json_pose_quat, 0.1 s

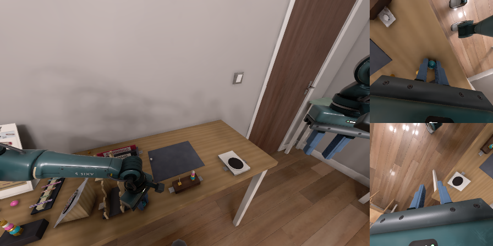R 350 -373 300, 1 0 -100, 42 91 1, 31. L 378 151 14, 1 0 -100, -90 43 0, 18. Base. Camera 119 -4 538, 86 -3 -52, -4 -100 0
{"right": {"position": [0.350, -0.373, 0.300], "rotation": [0.002, 0.216, 0.976, 0.002], "gripper": 0.031}, "left": {"position": [0.378, 0.151, 0.014], "rotation": [0.004, -0.533, 0.846, 0.000], "gripper": 0.018}, "base": [0.000, 0.000, 0.000]}

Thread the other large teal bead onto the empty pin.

{"right": {"gripper": 0.032}, "left": {"position": [0.378, 0.151, 0.025], "gripper": 0.015}}
